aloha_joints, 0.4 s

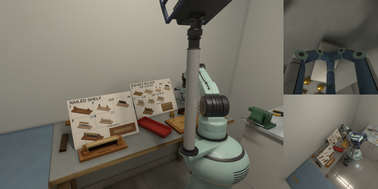R joints 29 61 52 4 62 46, 582 -328 25, 1 0 -100, 22 -97 0, 0, tips 0 -6 131, 6 2 131, -5 3 131. Torso joints 306. Base. Camera -524 682 634, 84 -41 -35, -44 -90 0
[0.507, 1.059, 0.912, 0.062, 1.083, 0.811, 0.00, 0.000, -0.006, 0.131, 0.006, 0.002, 0.131, -0.005, 0.003, 0.131, 0.306, 0.000, 0.000, 0.000]

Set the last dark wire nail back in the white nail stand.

[0.508, 1.040, 0.914, 0.062, 1.100, 0.811, 0.02, 0.000, 0.004, 0.123, -0.011, -0.006, 0.116, 0.011, -0.006, 0.116, 0.305, 0.000, 0.000, 0.000]
